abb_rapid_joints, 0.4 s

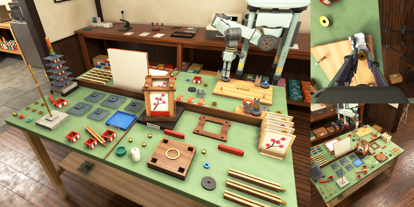R joints 95 108 -80 121 111 -89 131, 567 -203 73, 0 0 -100, -97 23 0, 23. Torso joints 595. Base. Camera 1796 -100 642, -74 -38 -56, -43 90 -5
MoveAbsJ [94.7,108.2,-79.6,120.9,111.0,-89.3,131.0], vmax, fine, tool0;
g_MoveTo 23.4;
Set_torso [594.9];
Set_base [0.0,0.0,0.0];

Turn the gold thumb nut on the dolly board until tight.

MoveAbsJ [93.6,103.5,-76.9,120.8,108.4,-94.2,101.3], vmax, fine, tool0;
g_MoveTo 38.5;
Set_base [0.1,-0.2,0.0];
